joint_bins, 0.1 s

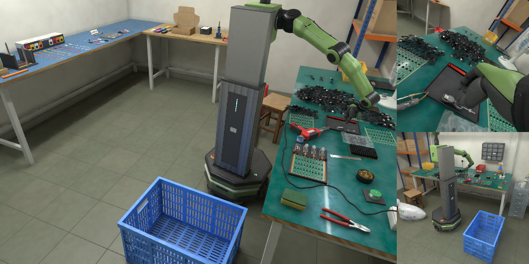R joints -62 63 39 67 55, 18 -621 832, -3 13 -99, 97 24 1, 17, tips 15 31 125, 24 63 126, 6 63 125, -10 40 66. Torso joints 767. Base. Camera -1609 -638 1594, 71 45 -54, 56 -83 4

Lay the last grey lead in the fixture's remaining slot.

131 124 130 120 122 46 128 128 128 128 128 128 128 128 128 128 128 128 128 128 128 128
